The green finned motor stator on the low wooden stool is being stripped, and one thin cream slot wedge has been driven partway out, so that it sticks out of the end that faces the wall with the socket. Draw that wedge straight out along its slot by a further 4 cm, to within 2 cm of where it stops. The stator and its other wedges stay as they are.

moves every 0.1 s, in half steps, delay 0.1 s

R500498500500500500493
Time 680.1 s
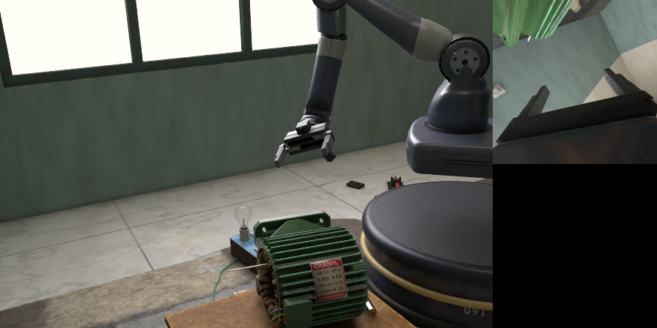C519 R526596542472516405590470468110e553503595

R497500495503496505500
R494502487509488511488
R488506479517482518500
R484508473523476525493
R481510468526470530500
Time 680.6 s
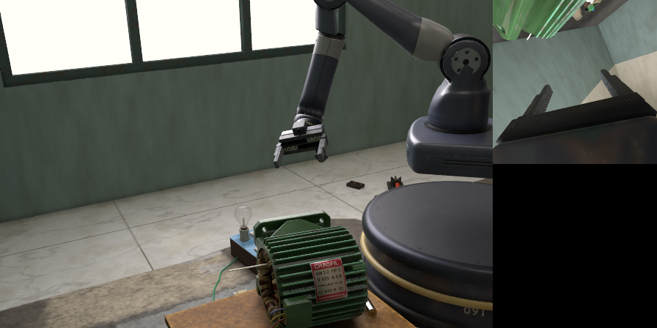C519 R524597538480522405595482475093e553502592

R478512465528466535493
R477514463532464536500
R477514461534464537494
R475514462532464536500
R474516464532464536493
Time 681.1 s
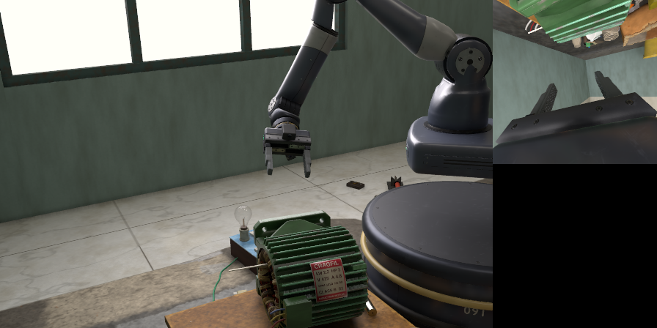C519 R517601528499546411598518508077e553498580

R474518466532464536500
R476516466530464536493
R474518466531464538500
R471520467531464538493
R470520469532464536500
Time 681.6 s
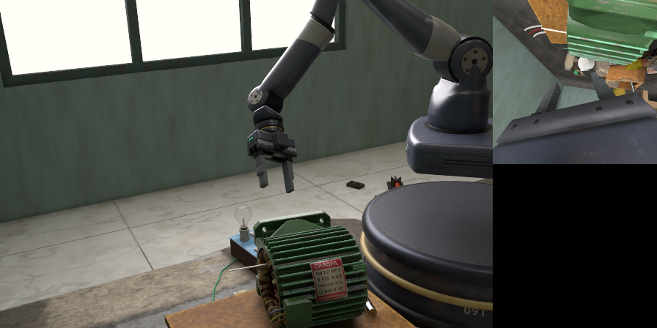C519 R510606518506571430578541548058e555496566

R470522469532464536494
R470522471530464536500
R470524471532464536493
R469526473532466536500
R467528474531464538493
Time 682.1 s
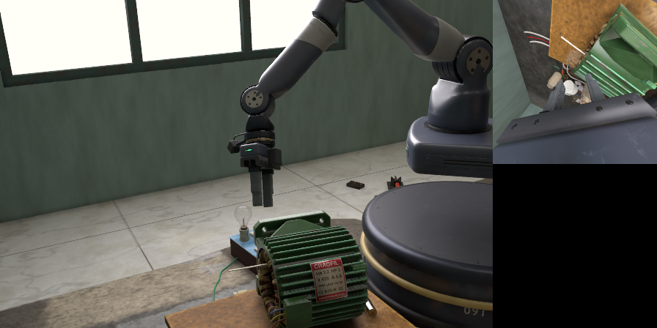C519 R502613509499590456540541582042e556498553

R465530478531464538500
R465532480531464538500
R466534482530464536500
R465536484532464536500
R470532488529468533500
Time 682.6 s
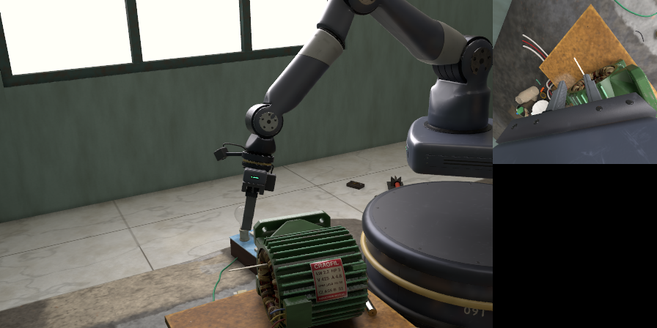C519 R492623503477595479497520598035e557504541

R475528492524470529500
R479524495518478523500
R482522496510488514500
R489516496504496506500
R496510501
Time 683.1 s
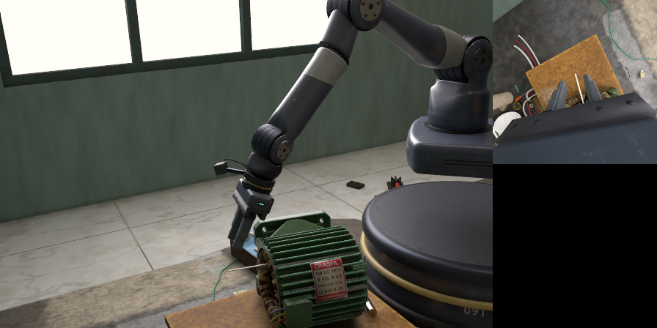C519 R486630501461591489475501597035e556511534

R497502501
R499500502
hold
hold
R502498501
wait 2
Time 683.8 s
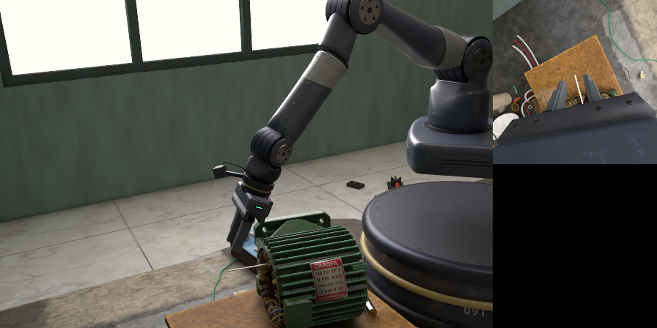C519 R485631501460591490475500597035e555513533

R502496501
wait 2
R502500501
R501516498
R499536497
R499548497
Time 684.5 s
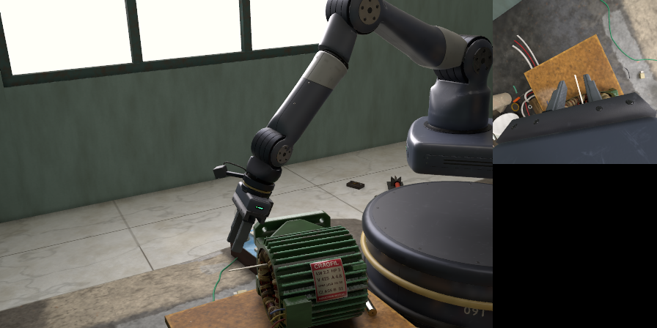C519 R485633501460591490475500597035e555514533

R497548497
R496546499
R496538499500500500465
R498524499
R500514500
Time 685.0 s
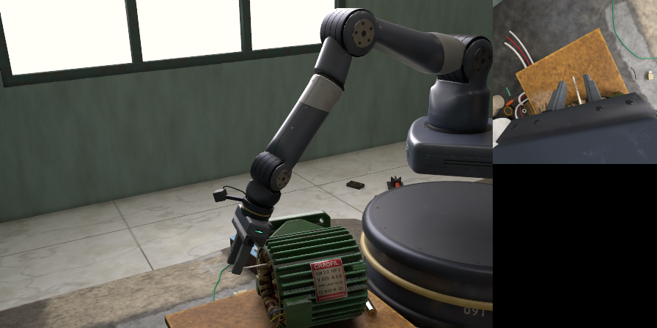C519 R484645500461591490475500597035e552525531

R498504499499500502500
hold
hold
hold
hold
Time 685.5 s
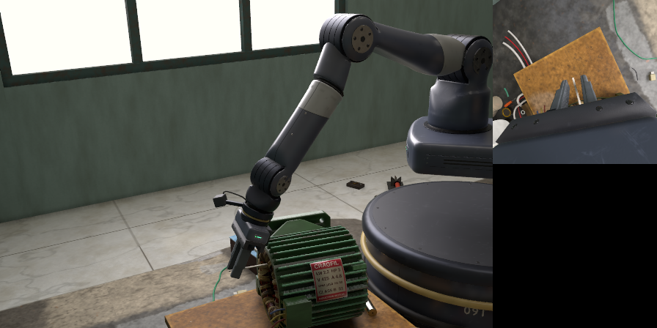C519 R484648500460591490475500597020e552527531

hold
hold
hold
R496498501
R490498499
R480498495
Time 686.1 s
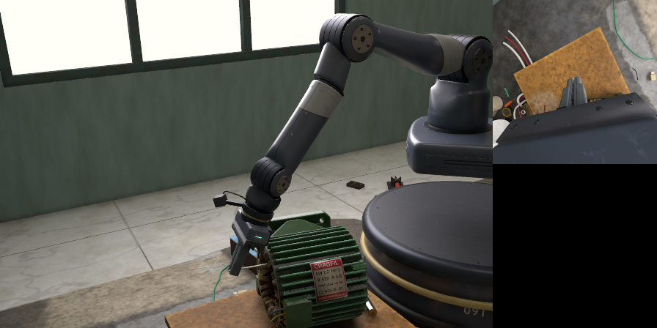C519 R484648500460591490475500597002e552527531

R468498494
R459498490
R457498490
R459498490
R460498493
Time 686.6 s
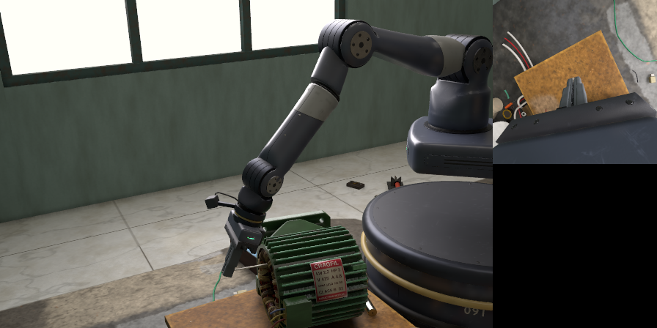C519 R480648499462592490475500597002e551530531

R466498495
R470498494
R476498496
hold
hold
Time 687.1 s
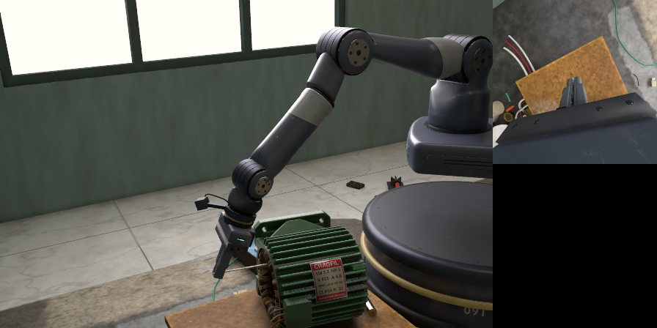C519 R475648498462592490475500597002e550534532

hold
hold
R487498500
hold
R489498501499500504540
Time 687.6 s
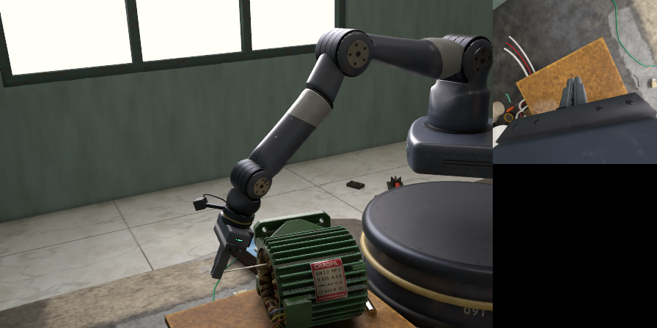C519 R475648497462592490475500597002e550534532

R493498502499500504540
R501500503499500502540
R506490502499500502540
R508478503501500503540
R508456501502500501532
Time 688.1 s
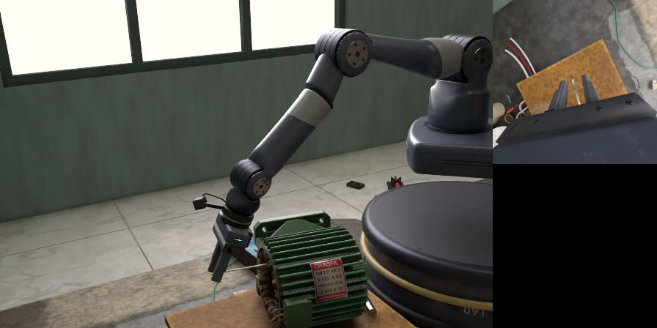C519 R474647498461591489475500597034e550534532

R512434502
R516416503
R520412505
R516422503
R511438504
